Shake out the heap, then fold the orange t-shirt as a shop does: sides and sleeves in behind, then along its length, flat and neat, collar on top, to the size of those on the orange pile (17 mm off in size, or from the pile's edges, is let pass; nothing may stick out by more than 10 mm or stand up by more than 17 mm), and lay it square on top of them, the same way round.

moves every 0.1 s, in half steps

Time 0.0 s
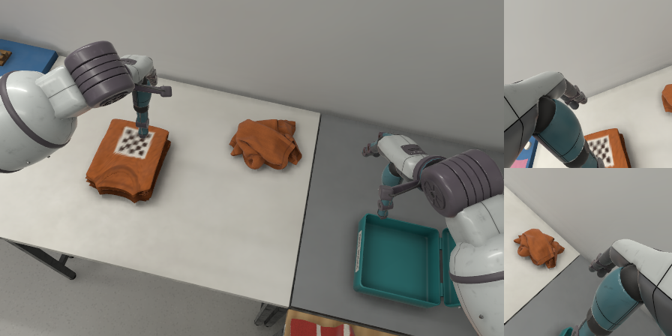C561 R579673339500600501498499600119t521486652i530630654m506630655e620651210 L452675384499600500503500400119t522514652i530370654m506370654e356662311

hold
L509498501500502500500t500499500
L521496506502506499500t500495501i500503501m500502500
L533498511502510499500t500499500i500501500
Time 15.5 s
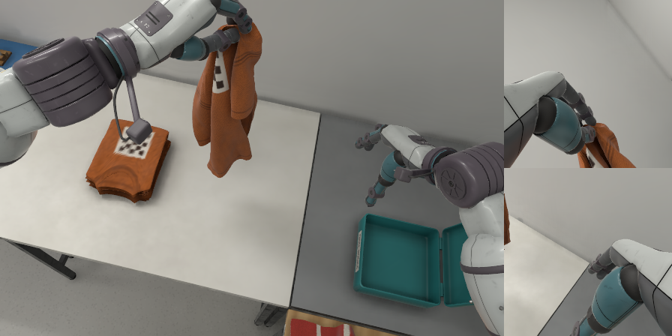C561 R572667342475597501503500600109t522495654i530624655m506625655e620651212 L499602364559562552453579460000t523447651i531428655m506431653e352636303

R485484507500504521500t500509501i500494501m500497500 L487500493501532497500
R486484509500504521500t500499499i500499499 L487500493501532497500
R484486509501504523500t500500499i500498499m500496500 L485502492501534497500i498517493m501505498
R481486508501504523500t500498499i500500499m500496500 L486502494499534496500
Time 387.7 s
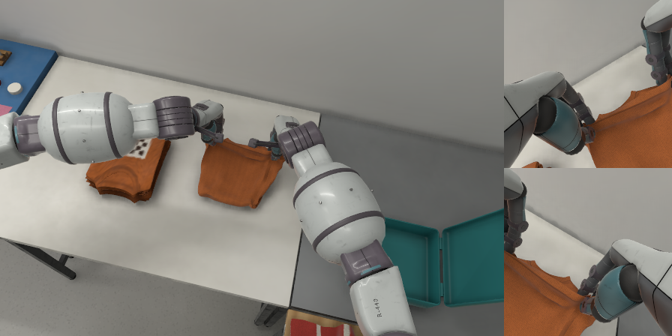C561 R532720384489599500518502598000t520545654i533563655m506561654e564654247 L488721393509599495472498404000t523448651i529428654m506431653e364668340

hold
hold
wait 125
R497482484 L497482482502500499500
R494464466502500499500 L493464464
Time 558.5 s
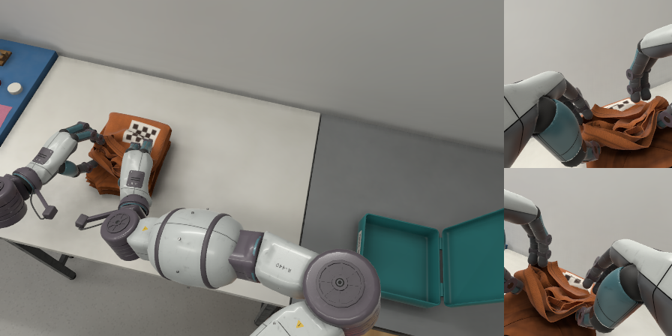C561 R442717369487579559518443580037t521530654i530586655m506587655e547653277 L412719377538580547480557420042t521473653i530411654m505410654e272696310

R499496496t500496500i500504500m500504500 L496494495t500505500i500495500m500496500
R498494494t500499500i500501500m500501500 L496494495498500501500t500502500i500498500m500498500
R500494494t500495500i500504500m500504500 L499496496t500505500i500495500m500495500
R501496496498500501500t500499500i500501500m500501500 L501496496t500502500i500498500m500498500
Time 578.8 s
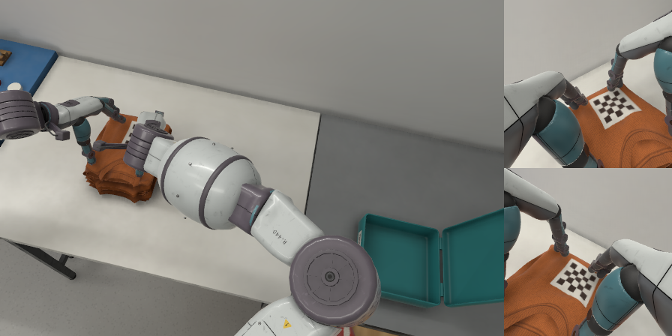C561 R445715381478597505510497599119t521489653i530628654m506627655e539633277 L418715387522597494464502407119t521513652i530375655m506371654e290678325

R502474485502498499500m500501500 L494474487502500499500e487488493
R509484481504498499500t500501500m500499500 L489482485504502499500t500498500m500502500
R515484474508496500500i500503499 L483484480508504498500
R522486468512494498500 L476486476511504496500t500498501i500499500
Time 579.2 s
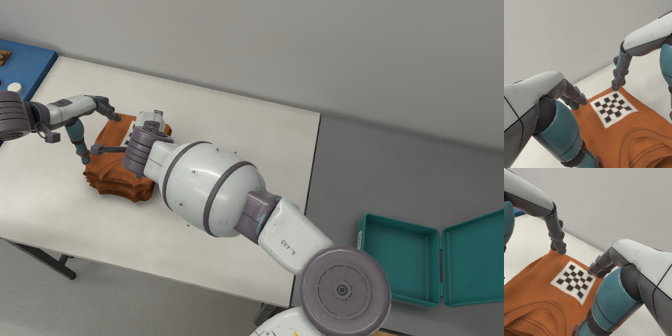C561 R446711378478597508509494599115t522489653i530622656m506627655e543633272 L417711384522597496464505407118t521511652i530374655m506373654e286677322

R528486462514492498500i500504499m500499500 L470486472513504496500t500499501i501500500
R534488456516492499500t500501500i500503499m500499500 L465486469515506495500i501500500m500501501
R540490452518490498500 L461490468519506494500i500501500m500501500
R543490451520490498500i500501500m500498500 L458492467521508493500t500499500m500502500
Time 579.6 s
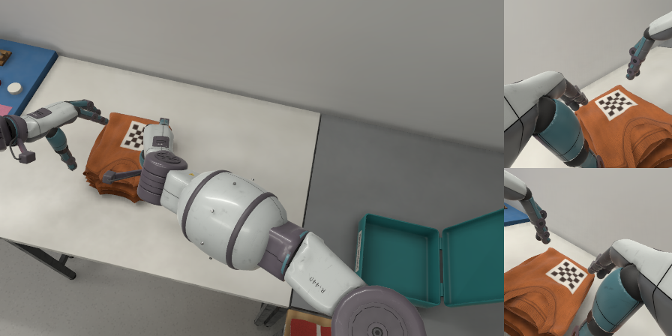C561 R454708368479596520502480598115t522491653i530625655m506626655e553637259 L409708378526596509460519410115t521510653i530374655m506374655e275679314

R547490448522488497500i500499500m500499500 L454490468521508493500t500498501m500501500e434506443
R549492447522488497500t500501501m500499500 L454492466521508493500t500494501i500503501m500502500e435506439
R549494447522488497500i500501499m500499500 L456494466523508493500t500499500i500501500m500501500e438510435
R549496449522488497500 L454494468523508493500i500501500
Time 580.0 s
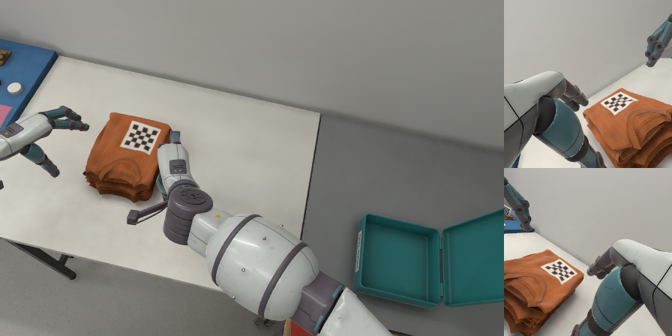C561 R465705357479591535493463593111t522491653i529620656m506625654e565647240 L399705371532592523456536418110t521506654i530377655m506376654e261680301

R548496452520490498500 L455496470520508492500t500501500m500501500
R545496455520490498500t500504501i500505499m500499500 L458496471519508492500t500496501i500502501m500502500
R539496458518490498500t499500500i500506498 L463496474517506495500t500501500i500500499m500501500
R535498464516490499500i500502499 L468496477515506495500t500501500i500502500m500501500
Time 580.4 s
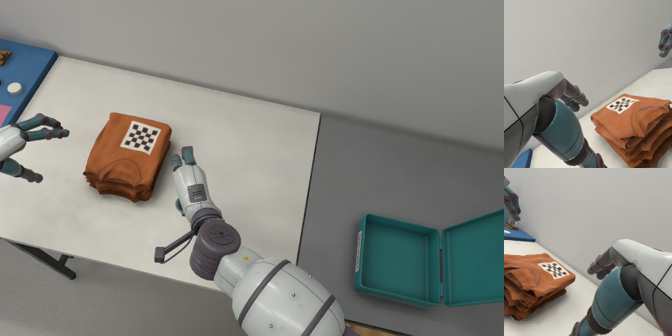C561 R475704348478585547485449585110t522493654i530624655m506624654e572660219 L390704365538586535454550427107t521505654i530378655m506377654e250683287

R531498472513492500500t500502500i500501500m500498500 L473498481513506496500t500503499i500498499m500499500
R524498478508494500500t500499500m500499500 L479500486511504496500i500499500m499500500
R513498488504498499500t500501500i500499500m500499500 L489500493t500496501i500502501m500501500
R503500497502500499500t500504501i500495501m500498500 L496500499t500493501i500505501m500503500
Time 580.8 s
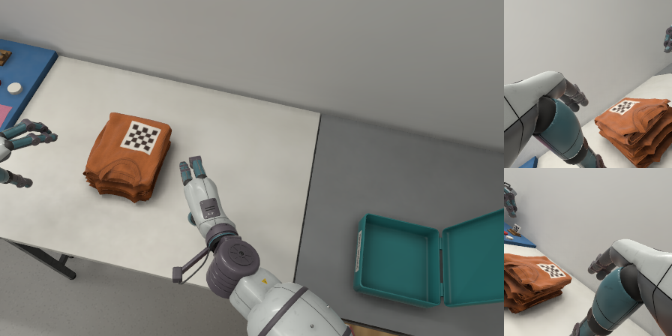C561 R480703343477582552481443580111t521493654i530625655m506623654e574668207 L386703362541582541453557433110t522507654i530376655m505377654e245683279

Rt500499500i500500499m500501500 Lt500494501
Rt500498499i500501499 Lt500504499i500498499m500498500
L501500502t500505498i500497499m500499500
L503504510494496500500t500504499m500501500
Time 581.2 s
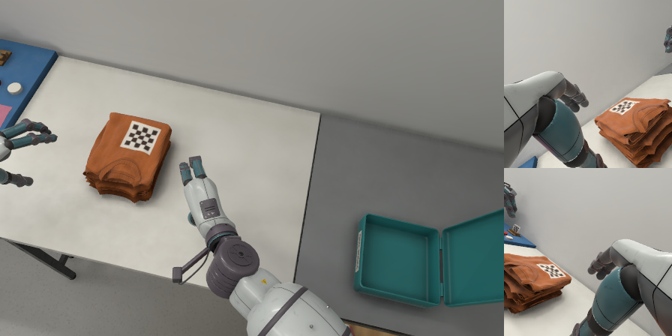C561 R480703343477582553481443580110t521493654i530623655m506623654e574668207 L386703362541582541453557432105t521504654i530379655m506378654e245683279

L506510519487492500500t500496501i500503501m500504500
L509514529483490499500t500499500i500502500m500503500
L509516535479488500500t500497499i500504499m500504500
L509516537477486501500t500499499i500502499m500505500e526494542
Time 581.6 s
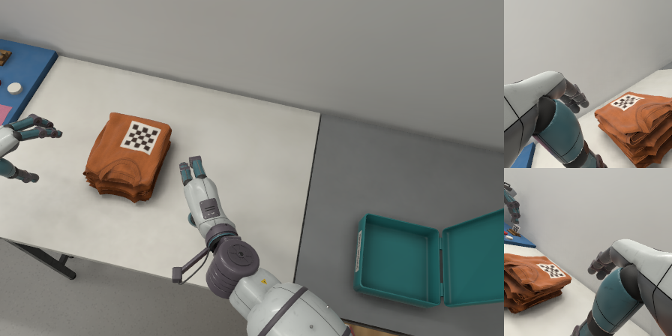C561 R480703343477582553481443580111t521492653i530623654m506623654e574668207 L387706368539586533459548423101t522503654i530381655m506381654e249684285

L510516539475484501500t500497499i500503499m500505500
L511518543475484499500t500495500i500506500m500505500
L512520545475484499500t500494500i500507500m500505500
L511520543475484499500t500494500i500507500m500505500
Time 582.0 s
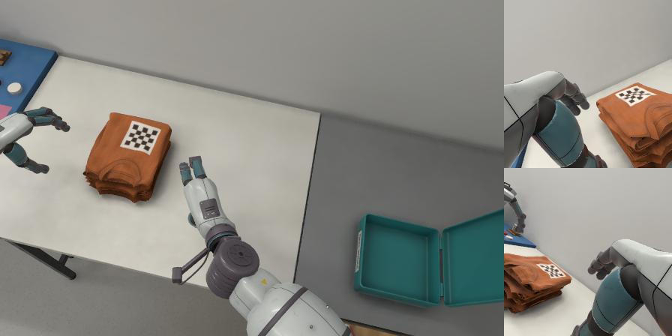C561 R480703343477582553481443580111t521492653i530623654m506623654e574667207 L389710375537591522468534412092t522499653i530386654m506387654e256683295

L510520539475484501500t500494500i500506500m500505500
L509520537477484501500t500492500i500506500m500505500e533494538
L509520535481486500500i500506500m500505500
L508520531483488499500t500495500i500506500m500505500
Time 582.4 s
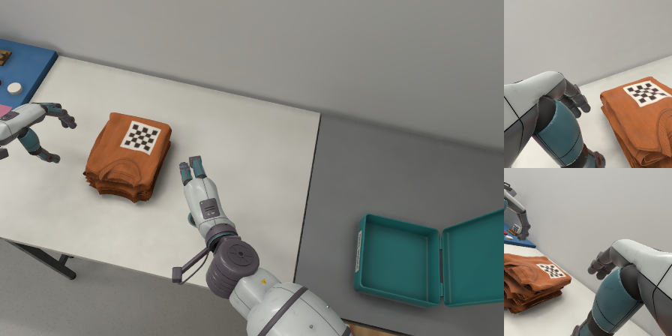C561 R480703343477582553481443580111t521492653i530623654m506623654e574667207 L391715383535593509478517404077t522491653i530394654m506393654e264683304

L508522525485490498500t500495500i500506500m500505500
L507520521489492497500i500506500m500505500
L509520516491494497500t500495500i500505500m500505500
L511522515491496497500t500496500i500505500m500505500
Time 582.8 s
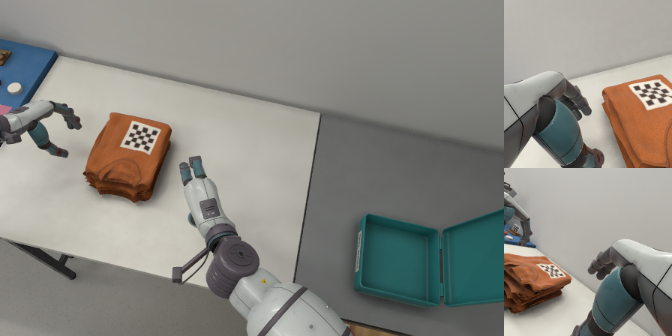C561 R480703343477582553481443580111t521492653i530623654m506623654e574667207 L393720388537593500486506401063t522485653i530403654m506400654e268684308

L515524514491496497500t500495500i500504500m500505500
L518524511491496497500t500496500i500504500m500505500
L518524509492496496500t500496500i500504500m500505500
L518520509494496495500t500496500i500504500m500505500
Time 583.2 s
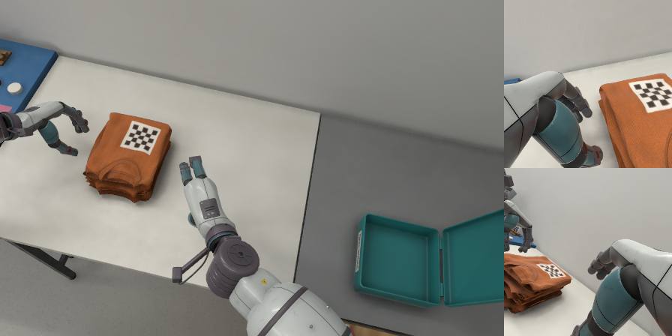C561 R480703343477582553481443580111t521492653i530623654m506623654e574667207 L397725391539592495489499401052t522480653i530408654m506407654e272687311

L519516507494496495500t500496500m500504500e512504511
L518512503t500496500
L515508500497498499500t500496500
L508502500t500496500i500503500m500502500
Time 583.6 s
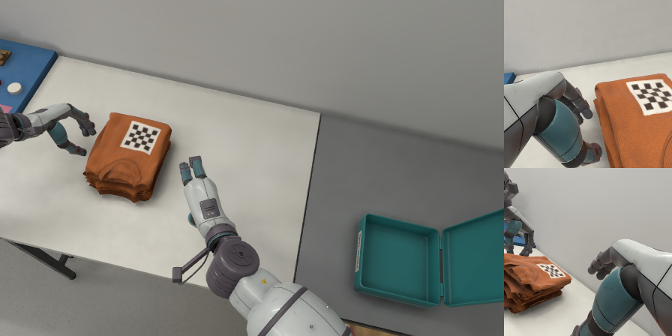C561 R480703343477582553481443580111t521492653i530623654m506623654e574667207 L401728391541591493491496400045t522475653i530410654m506410654e275688313

Lt499500500i500500501m500501500
Lt500498500i500501500
Lt500499500i500499500m500499500
Lt500499500
L504500499
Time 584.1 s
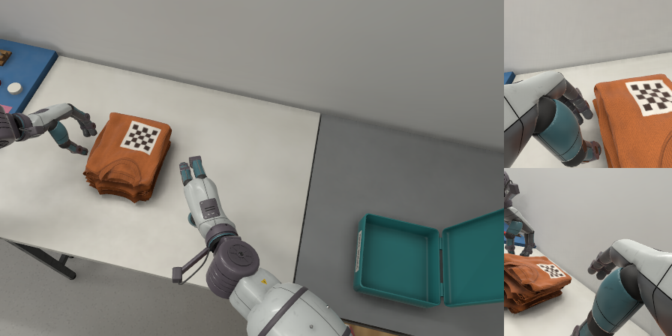C561 R480703343477582553481443580111t521492653i530623654m506623654e574667207 L401728391541591493491496400042t522473653i530411655m506411654e275688313

L508500498
L510500499
L510500499
L510500497
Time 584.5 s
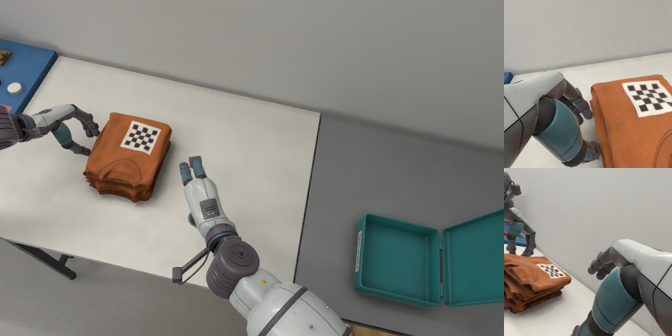C561 R480703343477582553481443580111t521492653i530623654m506623654e574667207 L403728391541591493491496400042t522473653i530411655m506411654e276688314

L510500497
L508498498
L508498500
L510498499
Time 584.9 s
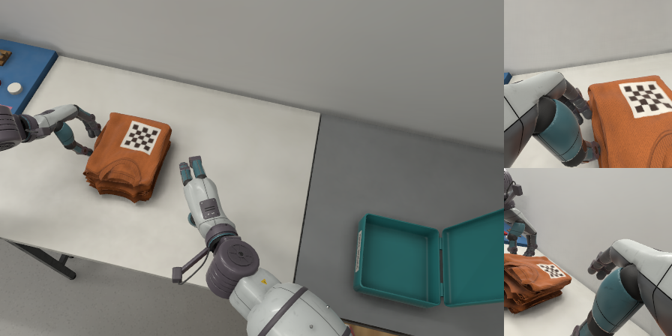C561 R480703343477582553481443580111t521492653i530623654m506623654e574667207 L405727391542591493491496400042t521473653i530411655m506411654e277688315

L510498497
L508498498
L508498498
L508498498t500501500
